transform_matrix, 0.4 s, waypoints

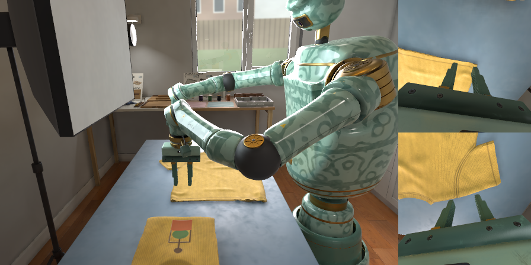R 565 -230 89, -1 0 -100, 91 41 -1, 44. L 521 140 84, 0 0 -100, 100 1 0, 32. Base. Camera 439 844 461, 4 -95 -30, -100 -3 -2
right matrix: -0.407 0.914 -0.007 0.565 0.914 0.407 -0.005 -0.230 -0.002 -0.008 -1.000 0.089; gripper: 0.044
left matrix: -0.012 1.000 0.003 0.521 1.000 0.012 -0.004 0.140 -0.004 0.003 -1.000 0.084; gripper: 0.032
base: 0.000 0.000 0.000

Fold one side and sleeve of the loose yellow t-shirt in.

right matrix: -0.515 0.857 0.000 0.625 0.857 0.515 -0.008 -0.190 -0.007 -0.004 -1.000 0.040
left matrix: -0.012 1.000 -0.001 0.552 1.000 0.012 -0.004 0.114 -0.004 -0.001 -1.000 0.043
